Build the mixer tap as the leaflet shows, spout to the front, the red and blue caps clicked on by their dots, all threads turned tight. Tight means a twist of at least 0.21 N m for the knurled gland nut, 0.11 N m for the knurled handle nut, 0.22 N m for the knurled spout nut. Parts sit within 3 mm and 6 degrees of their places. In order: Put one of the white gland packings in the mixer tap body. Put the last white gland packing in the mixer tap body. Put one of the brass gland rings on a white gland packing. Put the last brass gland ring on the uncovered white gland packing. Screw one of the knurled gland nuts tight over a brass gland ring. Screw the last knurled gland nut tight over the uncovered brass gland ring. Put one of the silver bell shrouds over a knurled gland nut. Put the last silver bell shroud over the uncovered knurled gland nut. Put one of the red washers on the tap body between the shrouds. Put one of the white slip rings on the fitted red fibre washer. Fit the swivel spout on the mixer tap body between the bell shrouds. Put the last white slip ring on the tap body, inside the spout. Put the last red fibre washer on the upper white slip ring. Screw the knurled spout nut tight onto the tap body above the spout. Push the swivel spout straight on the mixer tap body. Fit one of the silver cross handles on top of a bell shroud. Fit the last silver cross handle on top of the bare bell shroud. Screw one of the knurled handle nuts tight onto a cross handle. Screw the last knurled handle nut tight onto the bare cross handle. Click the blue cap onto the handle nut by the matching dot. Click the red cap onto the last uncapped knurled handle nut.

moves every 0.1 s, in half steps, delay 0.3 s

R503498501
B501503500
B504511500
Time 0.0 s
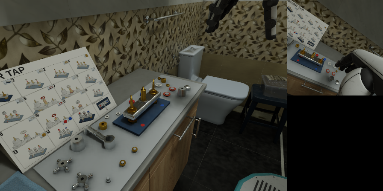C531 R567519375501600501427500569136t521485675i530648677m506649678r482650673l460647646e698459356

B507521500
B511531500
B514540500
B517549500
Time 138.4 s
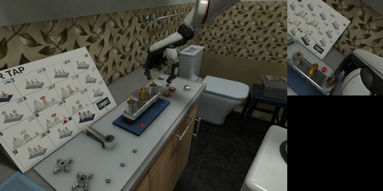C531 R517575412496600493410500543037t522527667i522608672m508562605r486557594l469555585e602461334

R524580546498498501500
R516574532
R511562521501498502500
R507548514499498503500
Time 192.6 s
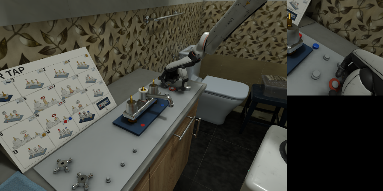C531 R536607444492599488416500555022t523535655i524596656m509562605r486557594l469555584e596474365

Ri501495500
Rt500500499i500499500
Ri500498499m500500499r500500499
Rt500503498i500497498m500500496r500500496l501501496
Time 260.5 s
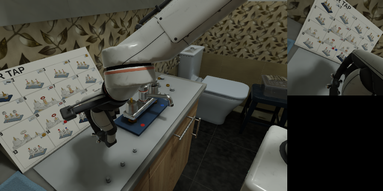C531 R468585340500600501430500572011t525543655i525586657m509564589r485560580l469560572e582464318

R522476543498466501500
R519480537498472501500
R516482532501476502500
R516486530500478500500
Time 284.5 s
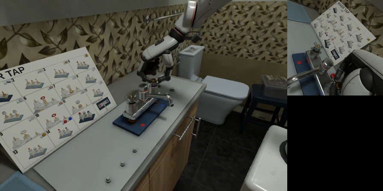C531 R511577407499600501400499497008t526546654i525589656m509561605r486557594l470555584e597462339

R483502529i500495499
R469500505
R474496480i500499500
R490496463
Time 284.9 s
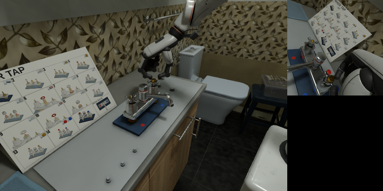C531 R509577416500600500400500497008t525546654i525588657m509561605r486557594l470555584e594465345

R500496453t501500500
R505500453t504503499
R520502469t504505499
R534500492
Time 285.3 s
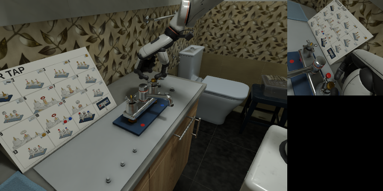C531 R506576410500600501400500497012t521541655i525588657m509561605r486557594l470555584e594464342

R530498518t500501500
R515498537t499499500
R502498544i499500500
R499500550i499497499
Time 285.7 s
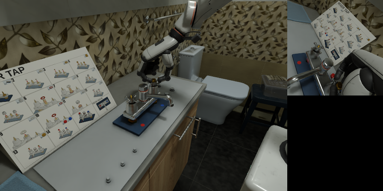C531 R511577407499600501400499497007t525546654i525588657m509561605r486557594l470555584e597462339

R483502529
R469500505
R474498480
R490496463
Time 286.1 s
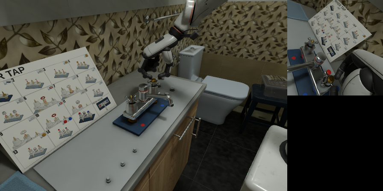C531 R509577416500600500400500497009t524545654i525589657m509561605r486557594l470555584e594465345

R501496454
R507498452t504504499
R520502469t504505499
R534500492
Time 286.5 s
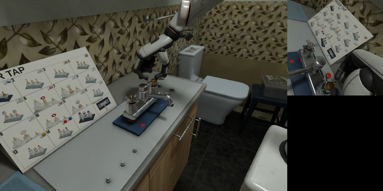C531 R506577411500600501400500497012t521541655i525589657m509561605r486557594l470555584e593465344

R530498518
R514498536t500499500
R502500544i500499500
R500500547
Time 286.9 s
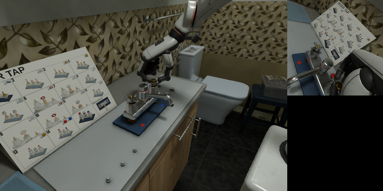C531 R511576407499600501400499497008t525546654i525589657m509561605r486557594l470555584e597462339

R485502528i500496499
R467500506i500498499
R474498480i500499500
R492496466
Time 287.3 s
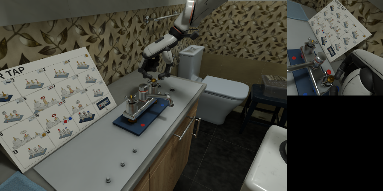C531 R509577416500600500400500497009t525545654i525589657m509561605r486557594l470555584e594465345

R508496471
R517498485t503503500
R514500497t502504500
Rt501502500
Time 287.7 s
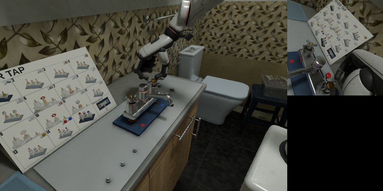C531 R506577412500600501400500497011t522542655i525588657m509561605r486557594l470555584e593465344

hold
Rt499499500
R504498498
R515498499
R525500501
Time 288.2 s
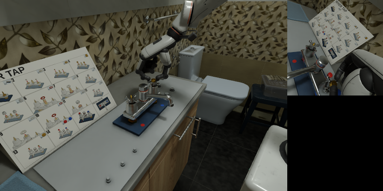C531 R508577411500600501400500497008t525546655i525588657m509561605r486557594l470555584e595464342

R518500513
R505500522
R485502519i500496498
R469500505i500497498
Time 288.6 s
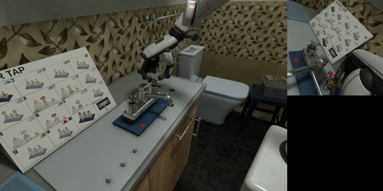C531 R511576411499600501400499497010t524545655i524591658m509561605r486557594l470555584e596463342

R474498484i500499499
R490498472
R501498463t502502500
R506498463t504504499
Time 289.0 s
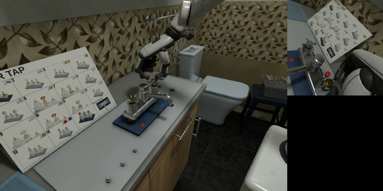C531 R506577414500600500400500497010t522544655i525588656m509561605r486557594l470555584e593465345

R520500474t505505499
R534502492t504505498
R530498514t500501500
R515498524t499499500
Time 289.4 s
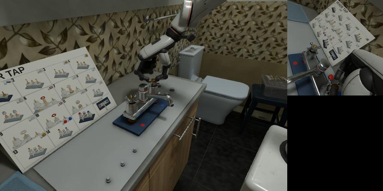C531 R508577407500600501400500497008t525545655i525588656m509561605r486557594l470555584e596463340

R494500523i500498500
R485500514
R488498502i500497499
R495498498i500499500
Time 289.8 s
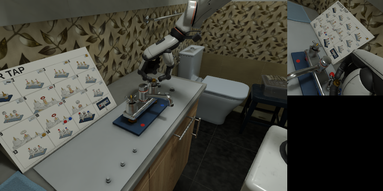C531 R510577410499600501400499497009t525545654i525590657m509561605r486557594l470555584e596463341

hold
hold
R503502496t499502500i500497500
R502506495t500504500i501495500
Rt500504500i501495500
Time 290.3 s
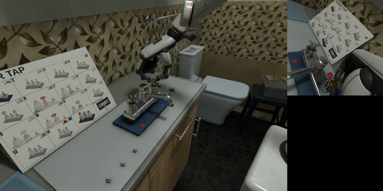C531 R508577411500600500400500497008t525545654i525588657m509561605r486557594l470555584e595464342

Rt500499500i500494499
Rt500503498i500495497m500501499r500500499
Rt501511495i502488493m500500496r500501496l500501497
Rt503520491i504481488m500500495r500500496l501501496
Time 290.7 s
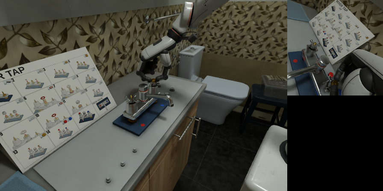C531 R508578410500600501400500497005t524547655i526585658m509561605r486557594l470555584e595464342

Rt503521490i504479487m500500495r500500496
Rt503522490i505478487m500500495r500500496l501501496
R502500499500502500500m500500496r500500496
R502500499500518500500m500500496r500501496l501501497
R502500499500536500500m500500496r500501496l500501497
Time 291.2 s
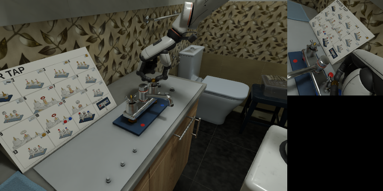C531 R508578410500600501400500497004t524548654i525585657m509562599r486557589l470556580e595464342

R502500499500544500500i504481490m500500496r499501496l500501497
R502500499500540500500m500500496r499501496l500501497
R502500499501524502500
Rm500502498r500502498l500501498
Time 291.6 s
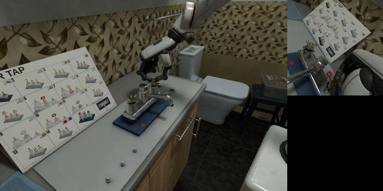C531 R508578410500600500401500515003t523548654i526582656m509562594r486558584l470558576e597462338

hold
hold
R501502497500520500500t505522489m500501499r499502499
R503502496499538498500
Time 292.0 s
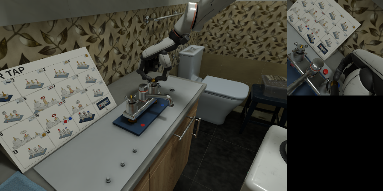C531 R508578411499600500404499529003t523549654i528582656m509563590r486559580l469559573e598461336

R502502495499538498500
R503502496500534500500
R501502497500528500500
R501502497502514499500
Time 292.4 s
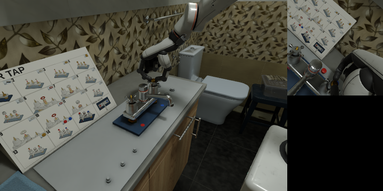C531 R508577410500600500411500545003t522549655i528582656m509564589r485561580l469559572e599461332

hold
Rt507522489
hold
R501502497499506498500
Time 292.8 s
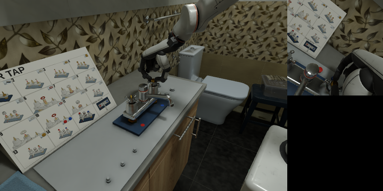C531 R508577410499600501419499559003t522549655i528582657m509564589r485561580l469559572e600460330

R501504497499516498500
R501504497500522500500
R501504497500526500500
R501504497499528498500
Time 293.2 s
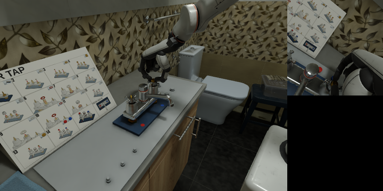C531 R508577411500600500421499561003t522549655i528582656m509564589r485561580l469559572e600460330

R501504497499528498500t508522488
R501504497500528500500
R501504497500520500500
hold
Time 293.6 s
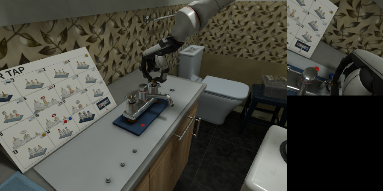C531 R508577410500600500434499575003t522549655i528582657m509564589r485561580l469559572e600460329

hold
R501504497499518498500
R499504498499534498500
R498504496500542500500
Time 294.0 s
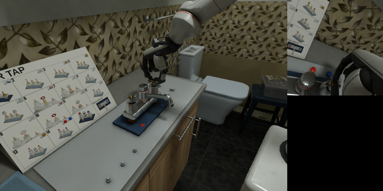C531 R509577410499600501443499582003t522549654i528582657m509564589r485561580l469559572e600460328

R499504498500542500500
R499502498500530500500
Rt510522488
hold
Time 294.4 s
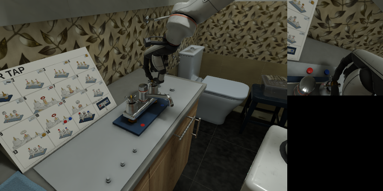C531 R509577410499600501464499593003t522549654i528582657m509564589r485561580l469559572e597460328

hold
R499504498499520498500
R499504498497538499500
R499504498497544499500
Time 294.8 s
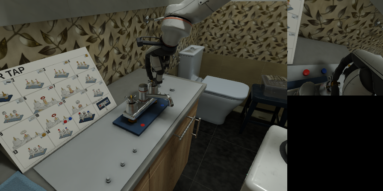C531 R509577410499600501472499596003t522549654i528582657m509564589r485561580l469559572e597460328

R501504497500544500500
R502504499500528500500t511523488i501481489
hold
hold
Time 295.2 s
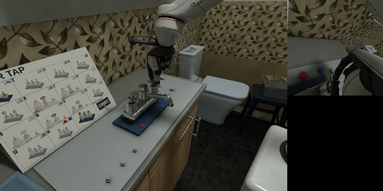C531 R508577410499600500497500600003t522549654i529582657m509564589r485561580l469559572e591462330

hold
R500504500499520498500t510522487i499480488
R500504500499538498500
R504506498497544499500
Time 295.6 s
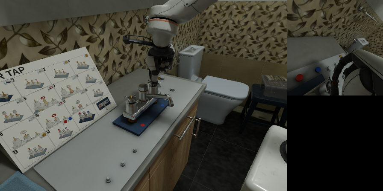C531 R509577410499600501505499600003t523549654i531582657m509564589r485561580l469559572e591462330

R510504497498544501500t509522488i503482490
R509504495500528500500
R509504495499512498500
hold
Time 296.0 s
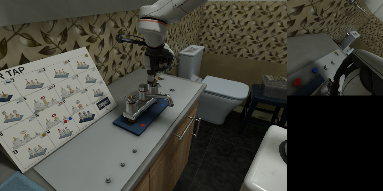C531 R507577411499600501526499597004t525549654i525583657m509564589r485561580l469559572e585464333

hold
Rt505512495i502491496
Rt499500500i500499500
Rt500499500i500501500
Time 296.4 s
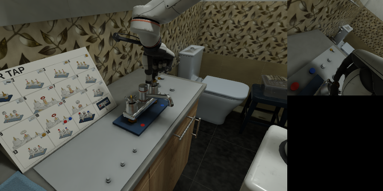C531 R507577411500600501536499593004t525549654i525583657m509564589r485561580l469559572e582465334

R509502495t500498500i499502500
Rt500497500i499503500
R505500497500500500500t499496500i499503500
R504500500500490500500t499496500i499504500
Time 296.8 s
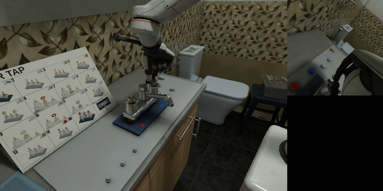C531 R508577410500600500537500593004t525548654i526583657m509564589r485561580l469559572e582465334

R503498501501480502500t500498500i499504500
R504496500501476502500
R504494500500476500500m500498507r500500504l500499502
R503494501500480500500t500501500m500499508r501500506l500497508
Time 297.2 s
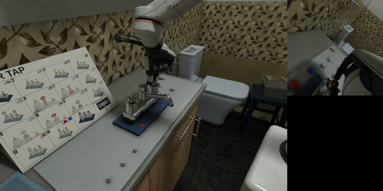C531 R509578410500600501530499595012t524544654i525589657m509564589r485561580l469559572e584464333

R504496500501486502500m500500508r501498505l500498505
R503496501501492502500i500499500m500500508r501497509l501497505
Rm500500503r500497507l502498504
R502498499m500500503r499498505
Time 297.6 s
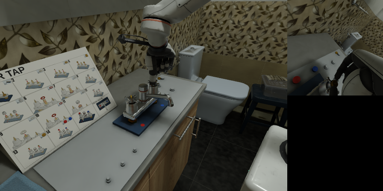C531 R509577410500600500515500599011t525544654i525590657m509563597r486560585l469556578e588463331

Rm500500503r499499503l501500503
Rt500502500i501497499m500499505l500501503
R502502499t500504501i501494500
R500506500t500504500
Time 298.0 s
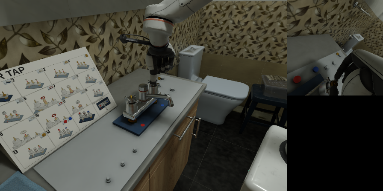C531 R509577410500600501514500599010t525544654i525589657m509563602r486557593l470554582e589463331

Rt499504500i500495500
Rt500502498i500497498
Rt502510495i502489494m500500496r500501497l500501497
Rt503518491i504482490m500499495r500500496l501501496
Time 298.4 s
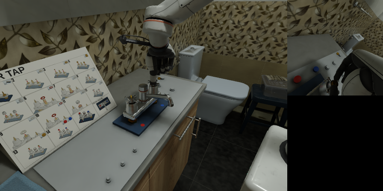C531 R509577410500600501514499599004t525547655i526584657m509562605r486557594l470555585e588463331

Rt503520491i504481490r500500496
Rt502521490i503480489m500500495r500500496l501501496
Rm500500495r500500496
R498500501500502500500m500500496r500501496l501501497
R503500501500518500500t503522489i493483490m500500496r500501496l500501497
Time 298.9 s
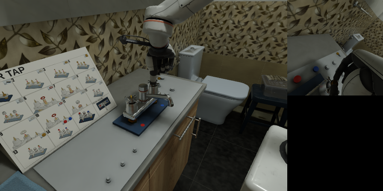C531 R509577410500600501515500599002t526549654i529583656m509561600r486557590l470556581e588463331

R505500502500534500500t505522489i493485491m500500496r500501496l500501497
R507500501497542499500t507523489i494483490m500500496r500501496l500501497
R513502500497542499500t507522489i498481488m500501497r500501496l500501497
R519502497498526501500
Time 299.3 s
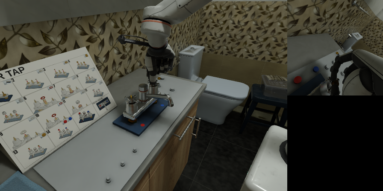C531 R508577410499600501524499597000t521551654i535578655m509561594r486558585l470558576e585464332

Ri503480488m500502498r499502498
hold
R518502495499502498500
hold
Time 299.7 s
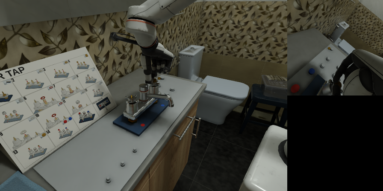C531 R507577411499600501545500589000t518551654i526578656m509562591r486559580l469559573e580466335

hold
Rt506517492i501485490r500501499
R516500496t502506497i500495497
Rt501500500i501500500r500499500
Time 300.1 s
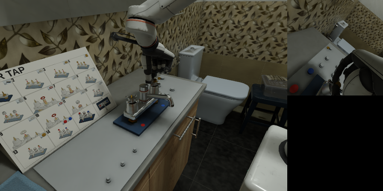C531 R507577410500600501545500589000t520551654i529577657m509563589r486560580l469559573e580466335

Rt501499500i501501500r500499500
Rt500498500i500503500
Rt500497500i500504500
R512490498t500494500i499510500m500499502r500500502l500499502
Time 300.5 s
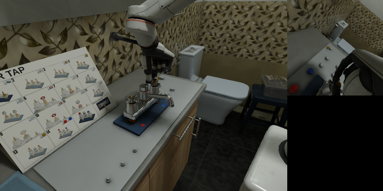C531 R507577411500600500545500589000t520551654i529577657m509563589r486560580l469559573e580466335

R510480506t502490501i497517501m500499508r500497504l500500504
R505478527t503489500i497520500m500499508r500498508l500499505
R495488552t503494500i496510500m500500509r500499506
R496508576i498501500m500500508r500500504l502496505
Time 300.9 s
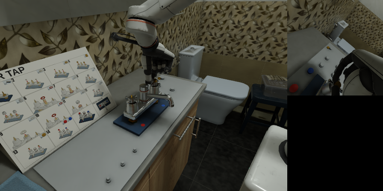C531 R508576410500600500545500589006t520546655i528584656m509563591r486559581l469559574e581466335

R503520589r500500503l501497505
R509528592m499500504r500500503l501498504
R515532596503498501500r500500503l500500503
R518534596504488503500m500500501r500500503
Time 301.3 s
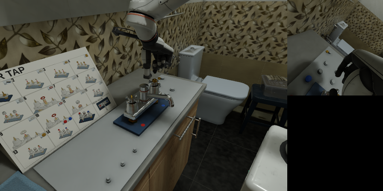C531 R508575421500600500546500589021t523538655i524597656m509562601r486557588l469557579e578468339

R520536595504478503500r500500503
R524538594504472503500l501500501
R526540594504472503500
R527542592505472502500
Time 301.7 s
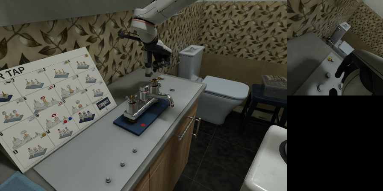C531 R510584444500600499540501592019t524538655i524595657m509562605r486557593l469555584e573476352

R528544589505472502500
R527544578504472503500
R526542568504472503500
R522536552504472503500
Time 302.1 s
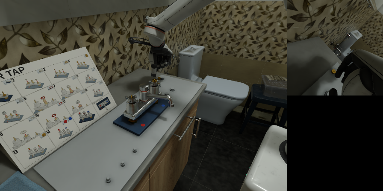C531 R515593464501600499520501598019t524538655i524595657m509562605r486557594l470555585e574481363

R517528536505472502500
R511518521505478502500
R507512510503484501500
hold
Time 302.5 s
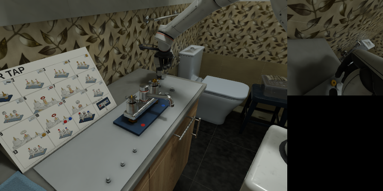C531 R520603478500600499498501600019t524538655i525595657m509562605r486557594l470555585e577486371

R502500499501498502500
hold
hold
hold
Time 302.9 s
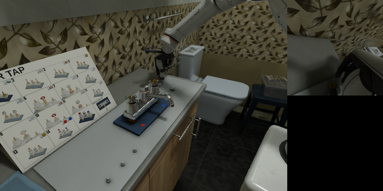C531 R521605480500600500488500599019t524538655i525595657m509562605r486557594l470555585e578487373

hold
hold
R499496498
hold
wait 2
